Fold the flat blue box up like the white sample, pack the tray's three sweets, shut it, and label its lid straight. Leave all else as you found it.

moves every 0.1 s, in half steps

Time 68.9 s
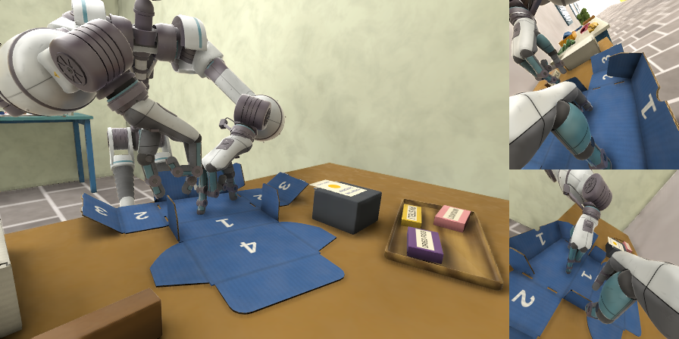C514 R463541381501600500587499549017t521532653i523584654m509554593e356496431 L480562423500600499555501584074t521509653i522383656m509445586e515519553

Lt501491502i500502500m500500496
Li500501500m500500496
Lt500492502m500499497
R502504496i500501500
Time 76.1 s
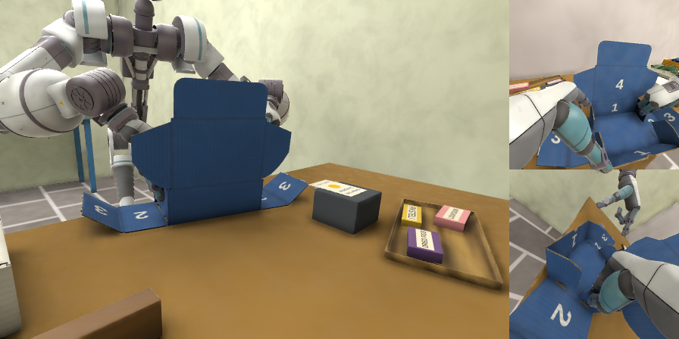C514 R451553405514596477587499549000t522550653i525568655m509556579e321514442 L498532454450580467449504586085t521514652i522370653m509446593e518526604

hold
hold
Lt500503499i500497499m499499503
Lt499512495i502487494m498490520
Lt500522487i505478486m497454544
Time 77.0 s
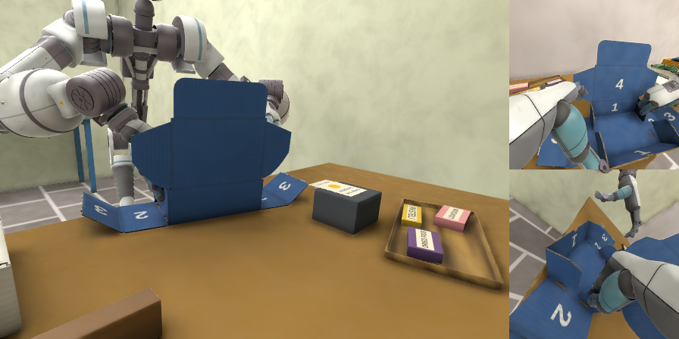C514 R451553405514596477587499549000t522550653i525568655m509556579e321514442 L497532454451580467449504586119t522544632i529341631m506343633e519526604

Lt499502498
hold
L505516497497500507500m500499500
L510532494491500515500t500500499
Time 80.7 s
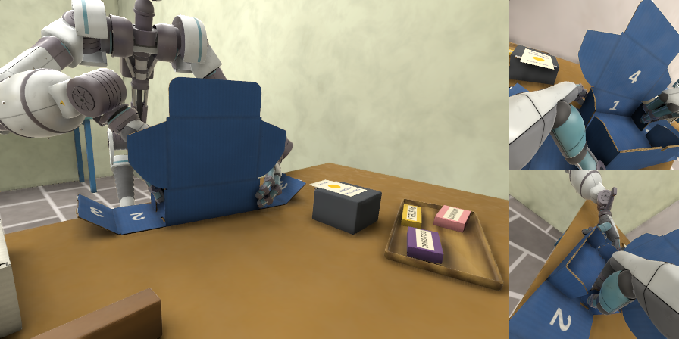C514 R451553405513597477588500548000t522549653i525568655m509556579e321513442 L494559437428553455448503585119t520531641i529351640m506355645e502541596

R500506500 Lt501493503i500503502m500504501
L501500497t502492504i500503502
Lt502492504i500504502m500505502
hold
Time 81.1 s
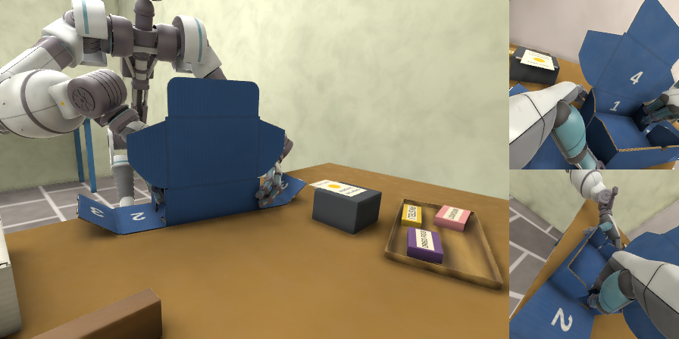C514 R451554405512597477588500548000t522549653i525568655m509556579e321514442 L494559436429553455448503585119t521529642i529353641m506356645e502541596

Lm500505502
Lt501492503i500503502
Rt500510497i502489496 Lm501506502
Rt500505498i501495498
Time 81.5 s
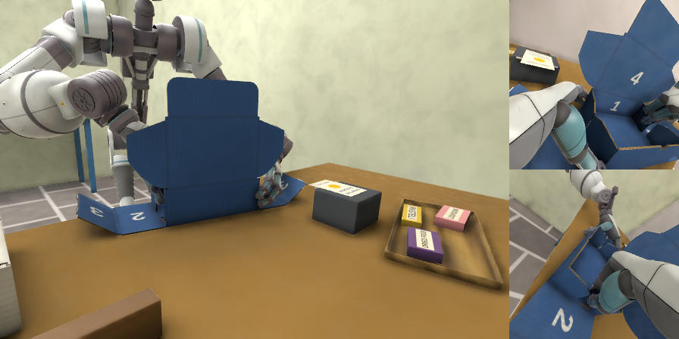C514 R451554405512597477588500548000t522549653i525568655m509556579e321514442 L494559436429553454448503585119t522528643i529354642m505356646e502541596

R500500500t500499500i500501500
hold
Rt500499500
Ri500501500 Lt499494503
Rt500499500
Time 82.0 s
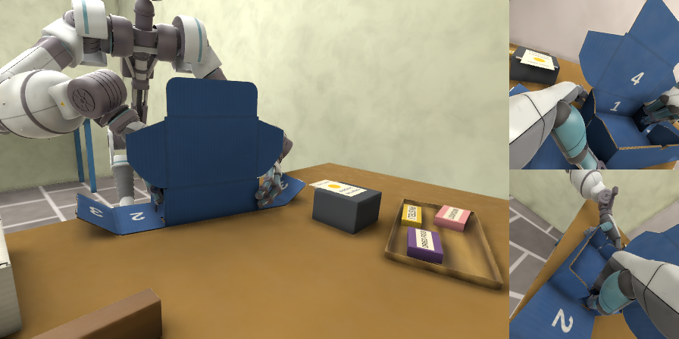C514 R451554405512597478588500548000t522547653i524570655m509556579e321514442 L494559436429553454448503585119t522527643i529354642m506356646e502541596

Rt500495500i499505500m500500501
Rt500490500i499508500m500498505 Lt499492503i500504502m500507502
Rt500490500i499509500m500499509
Rm500501506
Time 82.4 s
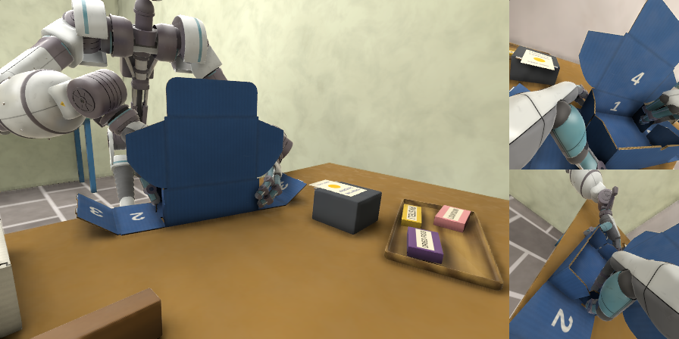C514 R451554405512597478588500548009t522537653i524578655m509554586e321514442 L494559436429553454448503585119t521527643i530354642m506356646e502541596

Rm500500503
Rm500500503
R500498500m500500503
Rm500500503
R500496500m500500503
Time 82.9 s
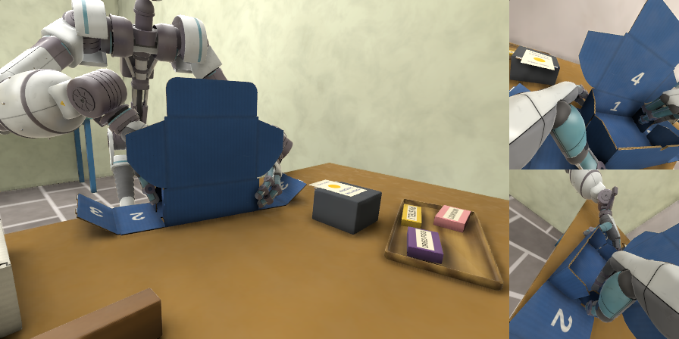C514 R451554405512597478588500548012t522535653i523580655m509555590e321513442 L494559436429553454447503585119t521527643i530354642m506356646e502541596

hold
R500496500m500500502
Ri500501500
R498486504t499496500i499504500
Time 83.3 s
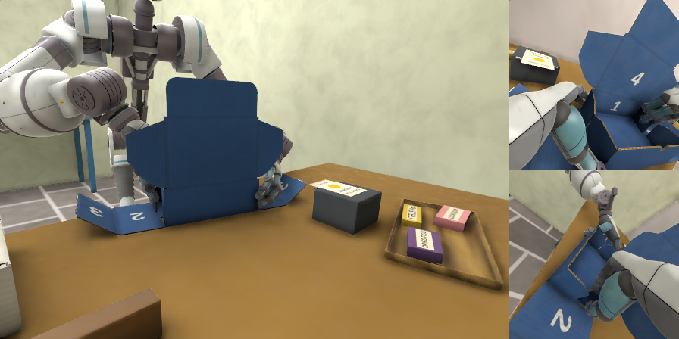C514 R451553405512597478587500548012t522535653i523580655m509554592e321513442 L494559436429553454447503585119t521527643i530354642m506356646e502541596

R492468510t500493500i499507500
R484450512502500499500t500490500i499510500
R477444512503504498500t500489500i499511500
R465450500506510499500t500489500i499511500
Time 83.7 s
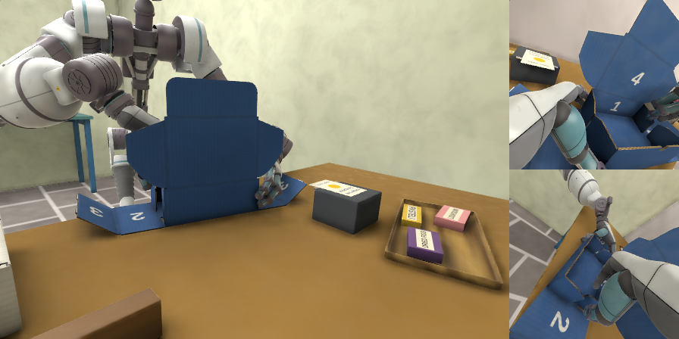C514 R448544407513597478588499548027t521525653i522591655m509554593e318511441 L494559436429553454448503585119t521527643i530354642m506356646e502541596

R455462488512518497500t500489500i499511500 Lm501508503
R447476474517526497500t500490500i500510500
R439488465520530495500
R435494460520532495500
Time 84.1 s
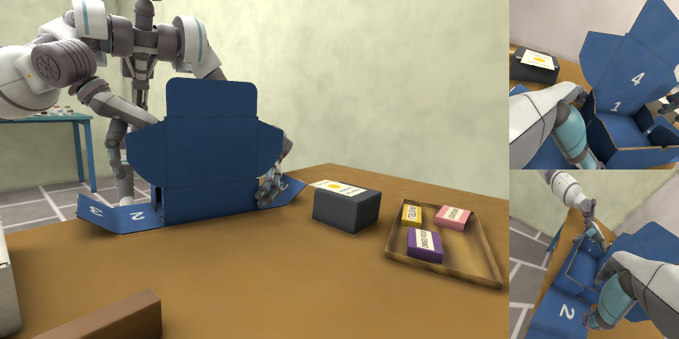C514 R438539403512598486594493532046t521513653i522604655m509554593e308509442 L494559436429553454448503585119t521527643i530354642m506356647e502541596

R435494460520534495500
R435494460520534495500
R434496461520534495500
R434496458519534493500
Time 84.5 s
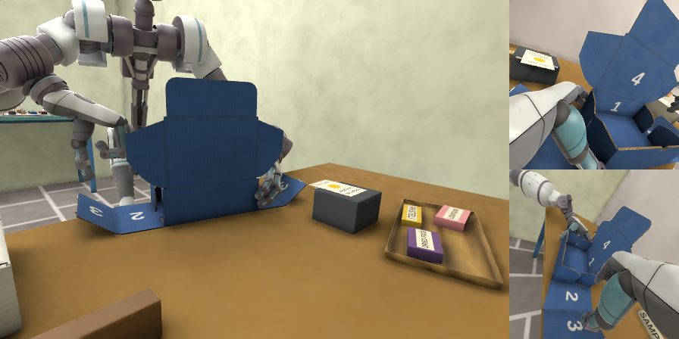C514 R424537396514599498599486507047t521512653i522604655m509554593e296507446 L494559436429553454448503585119t521527643i530354642m506356647e502541596

R434496458519534493500e443484519
R434496458520534495500e445480517
R433496459520534495500 Lt501492503i499502501
R434496461520534495500
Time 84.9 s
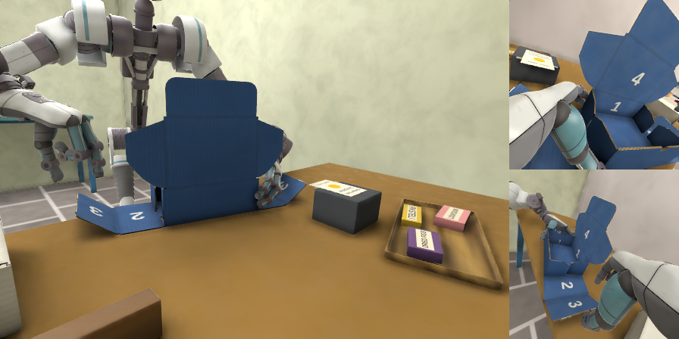C514 R411536388519598508596482480047t521512653i522604655m509554593e285504450 L494559436429553454448503585119t521527643i530354642m506356647e502541596

R436498462519534493500
R445510468519532493500
R458530474517530494500
R477552486515528498500
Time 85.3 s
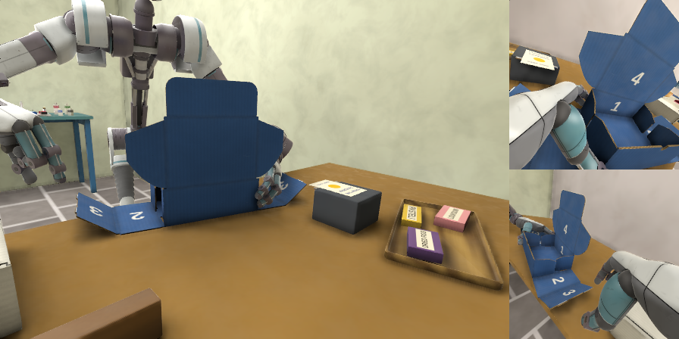C514 R400538381527595516588482456047t521512653i522604655m509554593e277502455 L494559436429553454448503585119t522527643i529354642m506356647e502541596

R496568498513528499500
R509570506512528500500
R514558508512530500500
R514544508514534501500
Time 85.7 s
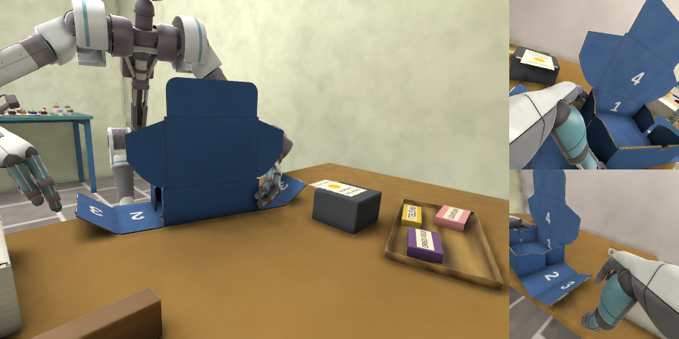C514 R400551381531593519577487438047t521512653i522604655m509554593e276507458 L494559436429553454448503585119t522527643i529354642m506356647e502541596

R515542509517536501500
R515538509517536501500 Lt498492503m501507501
R517538508516534499500
R522532512516530495500e510526513
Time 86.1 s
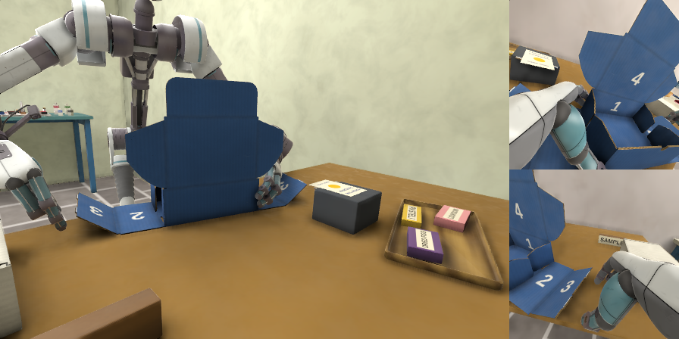C514 R403559383536590523559496419047t521512653i522604655m509554593e277511461 L494559436429553454448503585119t521526643i529354642m506356647e502541596

R532526518518522487500
R542518523518512480500
R549514526519504474500t500501500i500501500 Lt501492504
R551510525518502472500t500502500
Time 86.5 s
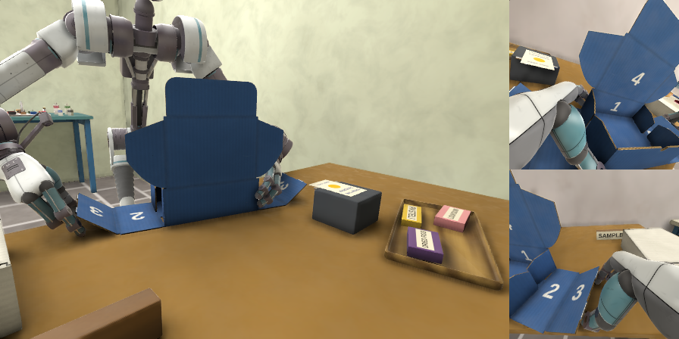C514 R412562388550581530550501414047t522512653i522605655m509554593e281518464 L494559436429553454448503585119t520527643i529354642m506356647e502541596

R549508522515500474500t500501500i500498499
R537506517510500482500t500502500i500499500
R520504509t500506500i500495500m500500498
R504502502501500497500t500509500i500492500m500499496
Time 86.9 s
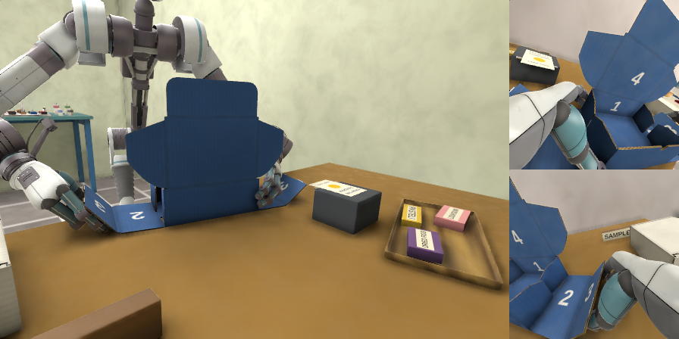C514 R420563391560572535550501413044t522515653i522603655m509554592e285523466 L494559436429553454448503585119t521527644i529354642m506356647e502541596

R500502500t500505500i500494500
Rt499500500i500498500m500500496
Rt499497500i500501500m500500496
Rt499496500i500502500
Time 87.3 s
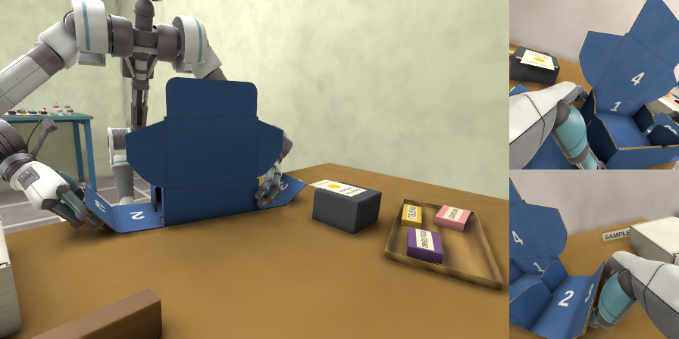C514 R420563391561571535550500413037t523518653i522598655m509554586e285523467 L494559436429553454448503585119t521527644i529354642m506356647e502541596

Ri500503500m500501499
Rt499497500i499503500m500501501 L498498501
Rm500500503
Rt499497500i499502500
Rm500500503
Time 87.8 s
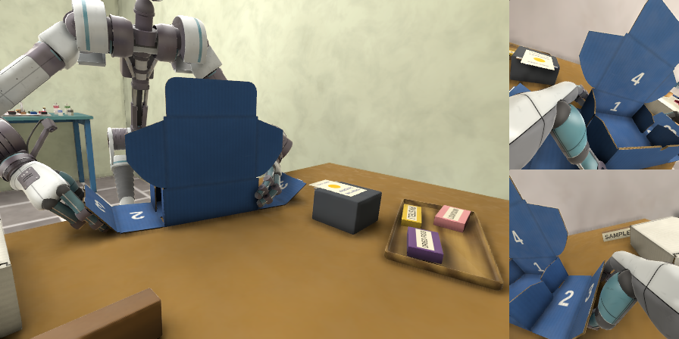C514 R420563391561571535550500413042t522515653i522600655m509554589e285523467 L494559436429553454448503585119t521527644i529354642m506356647e502541596

Ri500502500
R503500501
R510494505499498498500m500500501
R518486510496494498500t499502500i499499500m500500503
R517472513487486498500t500505500i500495500m500500502
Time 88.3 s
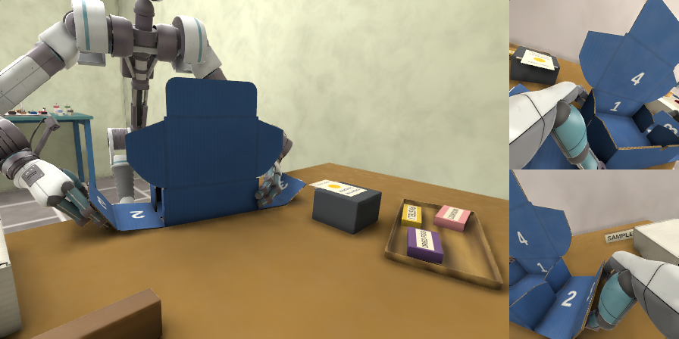C514 R422561392560572535552498415042t522515653i521601655m509554592e286524466 L494559436429553454447503585119t521527644i529354642m506356647e502541596

R512462512481480500500t500509500i501491500m500500497
R512462512476476503500t500512499i502487499
R513464513473472505500t500508499i502491499m500500496
R515468512473470505500t500508499i501491499m500500496
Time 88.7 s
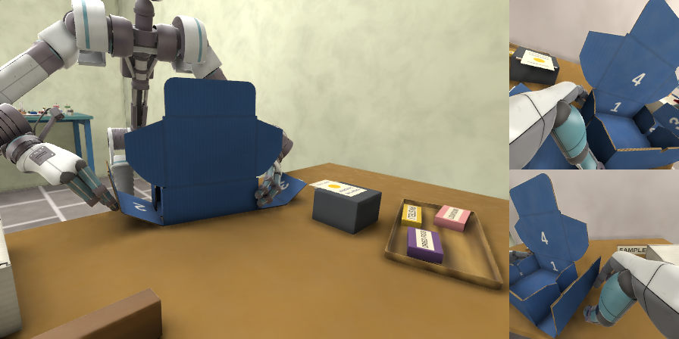C514 R424554394553579531566485426026t522526652i522591654m509554587e286521463 L494559437428553455448503586119t519527643i529354642m506356647e502541596

R515472512473470505500t500496501i500503501m500500505 L499500498
R516474511474468504500i499505501
R515476509474468504500t499495501 Lt503491504i500502501m500507502
R517480508476468503500
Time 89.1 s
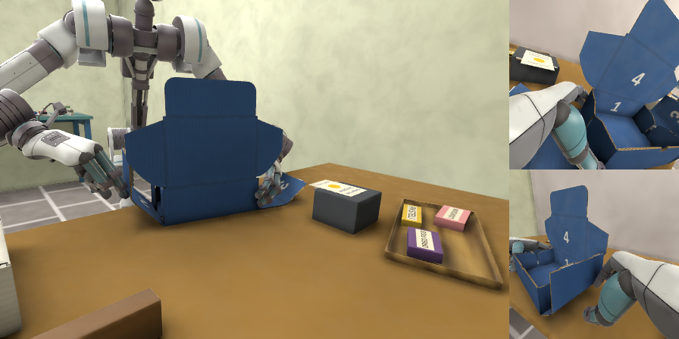C514 R426549396545585527579477443031t522523654i521594655m509554592e288518459 L494559437429553455448503585119t520527644i529354642m506356647e502541596

R518482510478468502500t500501500i500498500
R521482511479466501500t500505499i500496500m500500499
R521482511480464498500t501509499i501493499m500500496
R522484510482464497500t501512498i502490498
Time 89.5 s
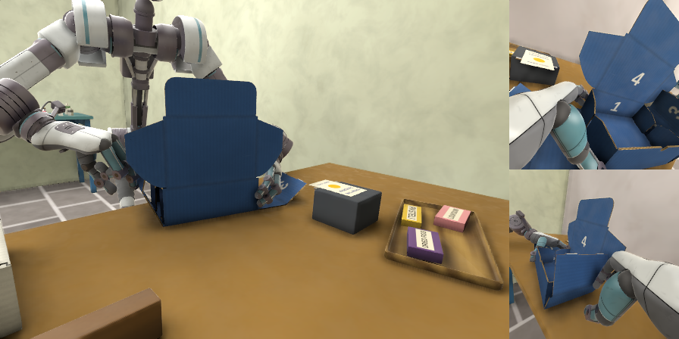C514 R430545398538590522590469471022t522529653i522588654m509554590e293517455 L494559437429553455448503585119t521527644i529354642m506356647e502541596

R525486510483464496500t500498500i500501500m500500502
R525488510484464493500m500500503
R525490510486464492500i499507502
R525494510486464492500i499505501m500500501
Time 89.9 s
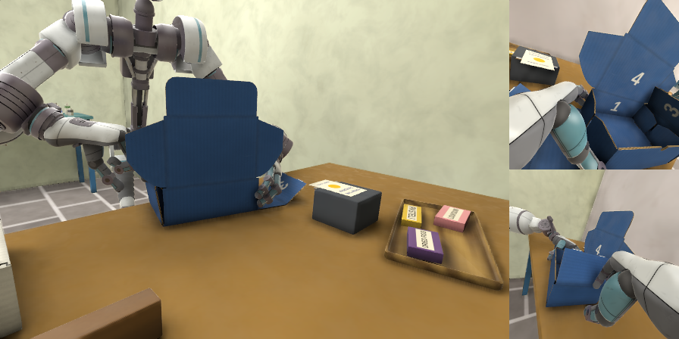C514 R435543400537590521593463498026t521526653i522590655m509554592e302519452 L494559437429553455448503585119t521527644i529354642m506356647e502541596

R528494511486464492500
R529498513488462491500
R532498513486462490500
R536504516488464488500
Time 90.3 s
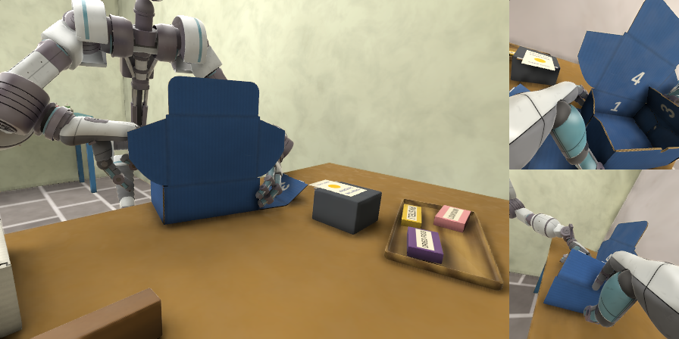C514 R441542402538590522587457526023t521525653i523583653m509554593e312520449 L495559437429553455448503585119t517527643i529354642m505356647e503541597

R538506519488466488500i499509501 Lt503493503i500501500m500505501
R535506523493470488500i498515502 Lt503498501m500501500
R534504524496478490500i497520503 Lt502500500i501500500m501500500
R524512520500490493500t500499500i498513501 Lt500501500i501499500m501500500
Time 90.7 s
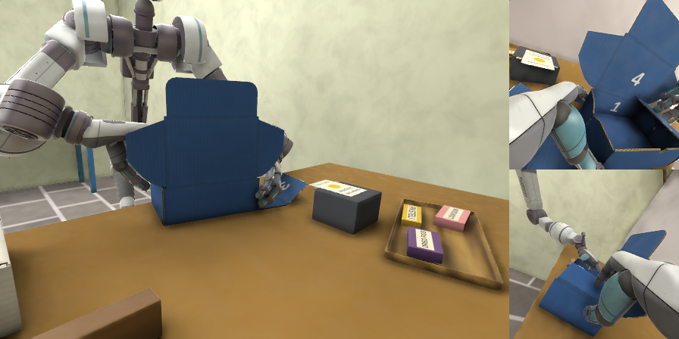C514 R448542406542588525576452543030t521525653i521596655m509554593e323521447 L494559437429553455448503585119t518528643i529352641m505354646e502541596

R514510515t500502500i500499500 Lt500501499
R506516510496500505500
R503520505493500511500t500504500i501493499 Li500501500m501501500
R500524500492500514500t500504500i501494499e498484489
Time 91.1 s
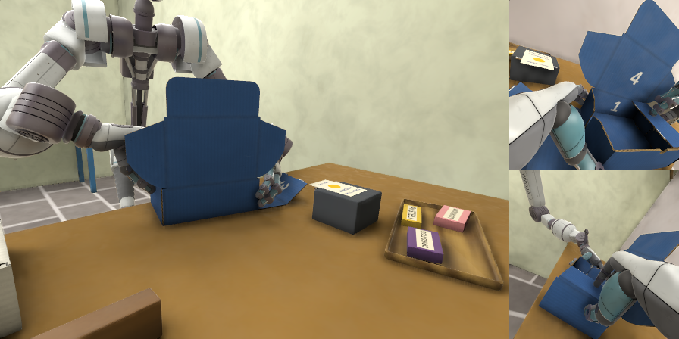C514 R449545407539589523577454544027t522527653i521595655m509554593e324522448 L494559436429553455448503585119t518529642i529351641m505354646e502541596

R499524498494500513500i500499500 Li500502500
R496520498495500510500t500501500i500497500 Lt500499501
R497520499495500508500t500502499i501494499m500500497 Li500503501
R497516499494500506500i501494499m500500496
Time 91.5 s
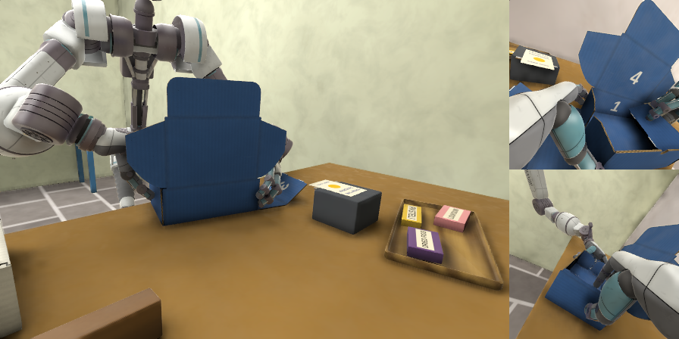C514 R448549407533592520580462546023t522530653i522592654m509554592e324520446 L494559437429553455448502585119t518531642i529351640m506354646e502541596

R499514498496500505500t500503500i501494500m500499496 Lt500497501m500502500
R499512498497500507500t500502500m500500496
R500512500497500507500t500502500m500500497 Li500503502
R500512500t500503500i500496500m500501498 Lt500497502
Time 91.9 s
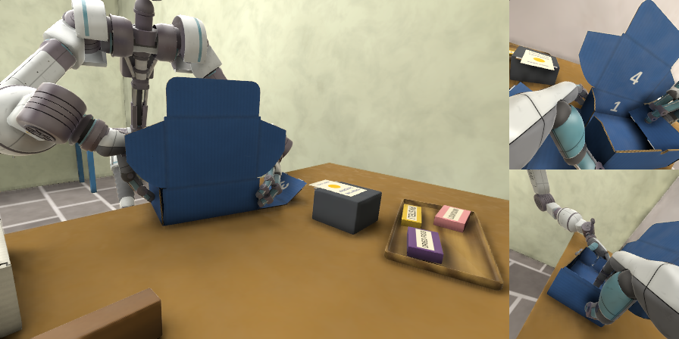C514 R448551407529594517582467547018t522533652i522588654m509554586e324519446 L494559437429553455448503585119t519530642i529351640m506354645e502541596

R500510500498500504500t500503500
R500510500t500503500i501496500 Lt500496502
R500510500499500503500i501496499
Lt500495502
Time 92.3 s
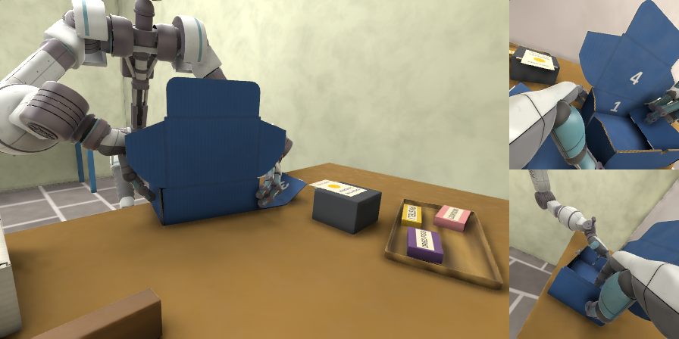C514 R448552407527595516582469548016t522535653i523586654m509555584e324519445 L494559437429553455448503585119t519530642i529351640m506355645e502541596

R500510500501500502500 Li499504502
hold
Lt500495502
Lm500502501
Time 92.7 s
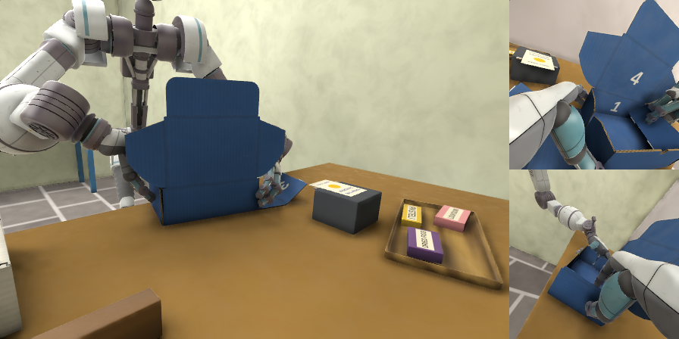C514 R448552407527595516582469548016t522535653i523586654m509555584e325519445 L494559437429553454448503585119t519529642i529352641m506355645e502541596

R500510500501500502500
R500510500498500504500
R501510502497500507500
R504510502495500510500t500503500i500496500
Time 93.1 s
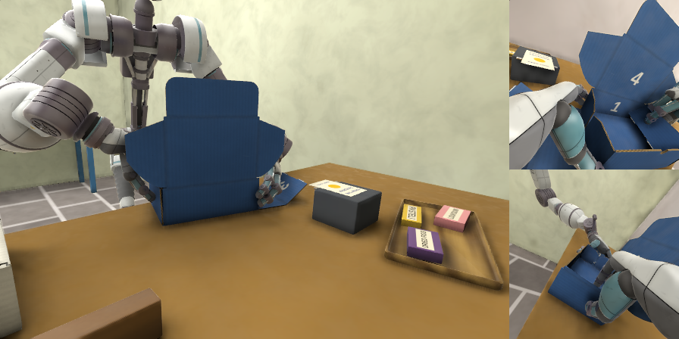C514 R448552407524596514583472548015t522535653i523586654m509555584e325518445 L494559437429553454447503585119t519529642i529352641m505355646e502541596

R504510502494500513500
R505512504492500514500
R505510504494500513500t500504499i501496499 Lt500496503
R505510504496500509500t500504499 Lm501501501
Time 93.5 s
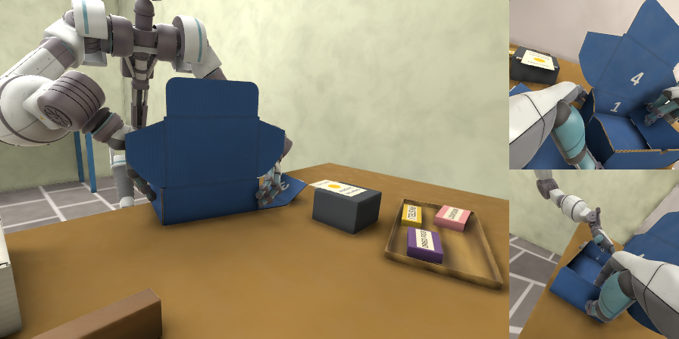C514 R449552407515598509585483549012t522537653i523583654m509555583e326516443 L494559437429553454448503585119t518529642i528352641m505355646e502541596

R504510502499500506500t500505499i500496500 Li501503502
Rt500506499i500496500m500500501 Lt501495502i501503501
Ri500495499m499500500
Rt500509498i501494499m500500499
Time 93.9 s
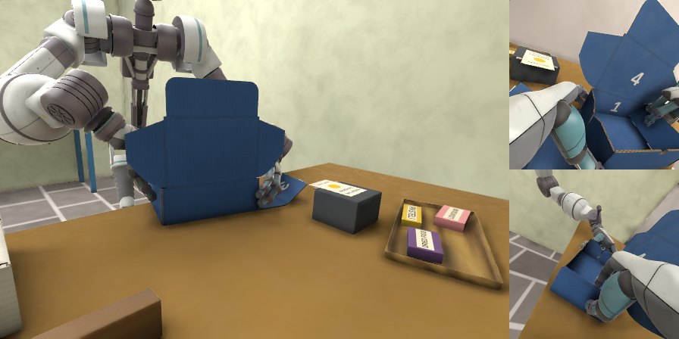C514 R449552407514599508586484549010t522538653i523580654m509555582e327515442 L494559437429553454448503585119t518529642i529352641m506355646e502541596

Rt501510498i501494499 Lt501495502
Rt501511498i501494499m500500498 Lm501502500
Rt501511497m500501498
Rt501510497
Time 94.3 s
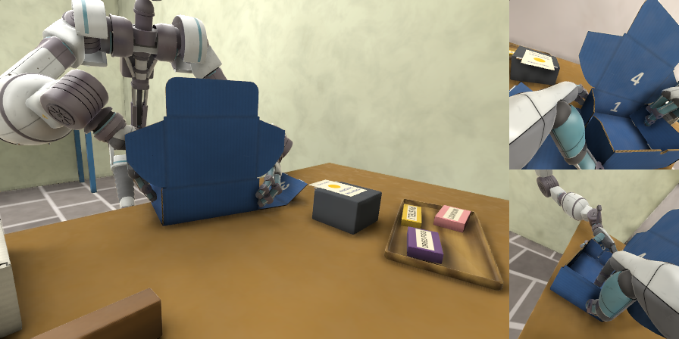C514 R448553407513599508586484549008t522539652i523580654m509556580e327515442 L494559437429553455448503585119t518529642i529352641m506355646e502541596

Lt501496502
Ri501494498m500500499
R502506503502500499500 Lt502496502m500502500
R501506502504500495500 Li500502502
R498508501507500489500
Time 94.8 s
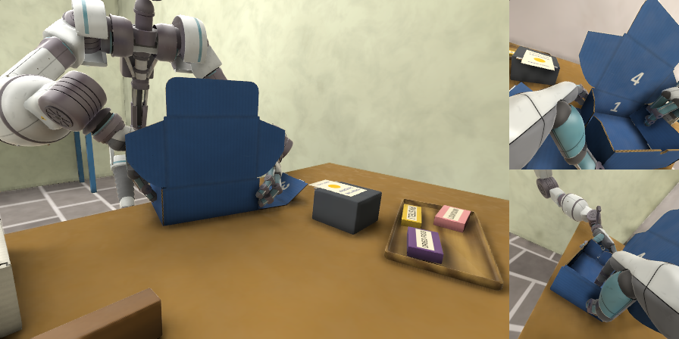C514 R448553407515599509586483549008t522540652i523580654m509556579e327515442 L494559437429553455448503585119t518529642i529352641m506355645e502541596

R496508500509500485500
R494510499509500485500
R496512498507498489500 Li500503501
R496514498 Lm500501501
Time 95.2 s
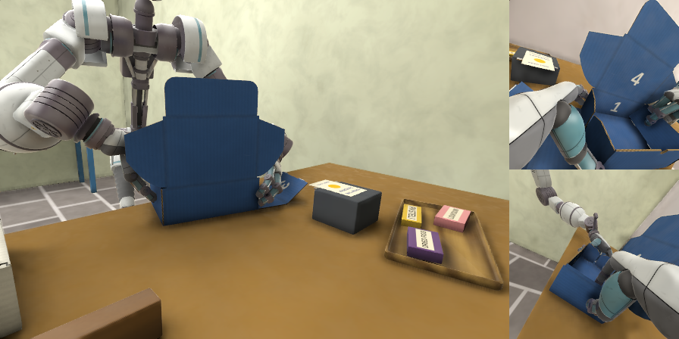C514 R448553407524596514583472548008t522540652i523580654m509557578e325518445 L494558437429553454448503585119t519529642i529352641m506355645e502541596

R497518499502500499500
R497522499500502504500 Lt500496502
R497526499499500506500
R497530499498500508500t500507499i501492499 Li499504501
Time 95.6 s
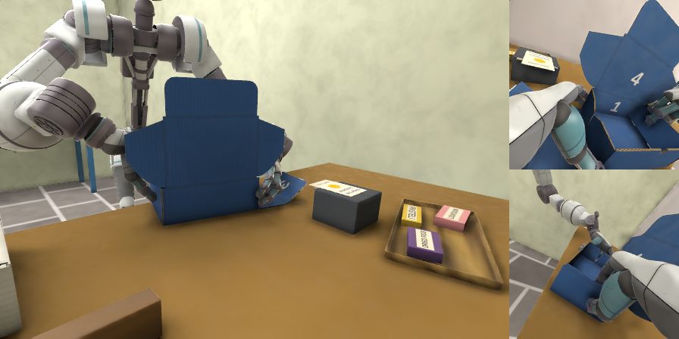C514 R448553407522597512584475549008t522541651i523581654m509557578e325518444 L494558437429553454448503585119t519528643i530351641m506354645e502541596

R497532499498500508500
R497536499497500511500
R497540499497500511500 Lt500497502
R497542499497502511500 Lt499497501i499504502m500502501
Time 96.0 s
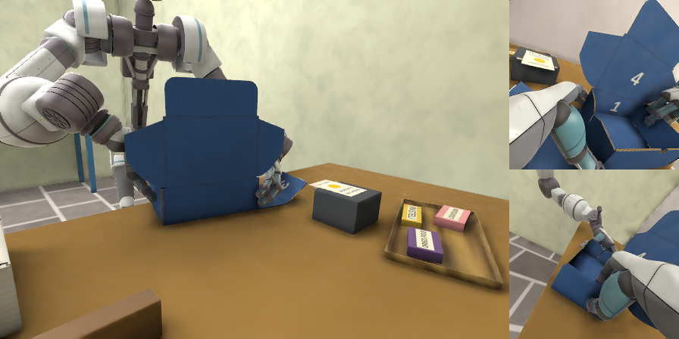C514 R448553406515599508585483550006t522542652i524579654m509557576e326516443 L494558437429553455448503585119t519528643i529352640m506354645e502541596

R497544499499502510500
R496546498499500510500
R494548499498500508500 Lm501503501
R494548499500500507500 Lt499498501
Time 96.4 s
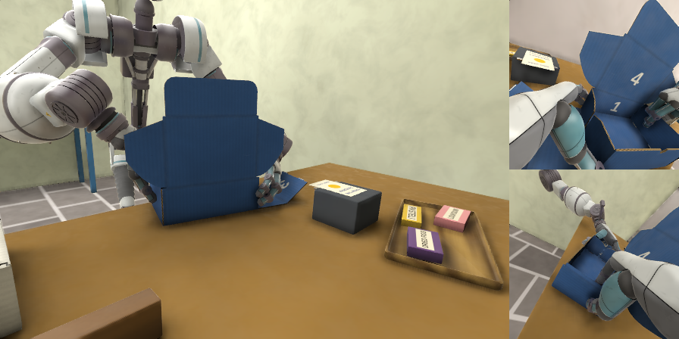C514 R448554406510599503586490550004t522542652i524575653m509557575e327514442 L494558437429553454448503585119t519528642i529352640m506354646e502541596

R494550499501502506500
R494550499503502505500t500509498i501495499
R493550497503500505500 Li499504502
R493552497503500505500e499506503 Li499504503m500503501
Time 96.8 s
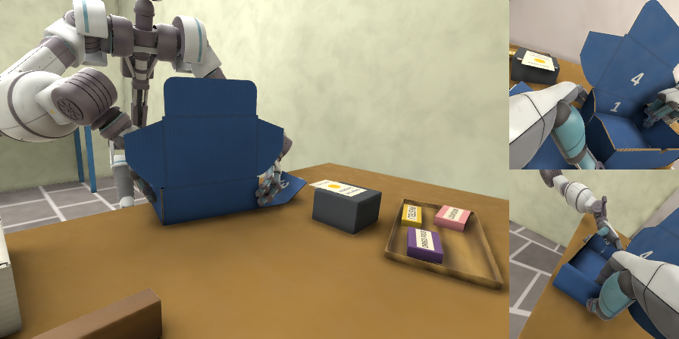C514 R448554406506600501586494551003t522542652i525573653m509556574e328514441 L494558437429553454448503585119t519528642i529352640m506354646e502541596

hold
R492552498505502504500
Lt498499501i499505502
hold
